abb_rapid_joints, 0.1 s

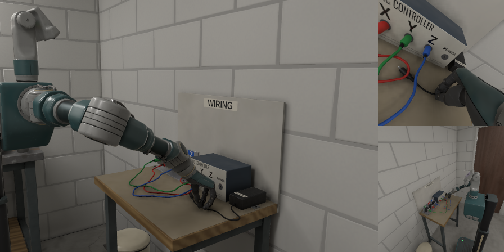R joints 92 89 -118 108 -135 38 -115, 470 -437 16, 3 4 -100, 94 -34 1, 0, tips 15 43 125, 22 53 126, 5 64 126, -13 48 121, -28 50 109. Torso joints 719. Base. Camera -239 -1167 459, 65 74 -16, 75 -66 1
MoveAbsJ [91.5,89.3,-118.3,108.1,-135.4,38.5,-114.8], vmax, fine, tool0;
g_MoveTo 0.1;
Set_thumb [14.6,43.0,125.3];
Set_index [21.8,52.6,126.2];
Set_middle [4.5,63.7,125.8];
Set_ring [-12.8,48.4,121.4];
Set_little [-27.8,50.0,109.2];
Set_torso [718.8];
Set_base [0.0,0.0,0.0];

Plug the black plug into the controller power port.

MoveAbsJ [90.1,95.9,-117.9,111.6,-139.4,41.6,-108.9], vmax, fine, tool0;
g_MoveTo 0.3;
Set_thumb [16.1,58.5,119.7];
Set_index [19.9,40.5,121.7];
Set_middle [4.5,55.5,123.9];
Set_ring [-12.3,47.9,121.4];
Set_little [-27.8,50.2,108.9];
Set_base [-0.1,0.0,0.0];
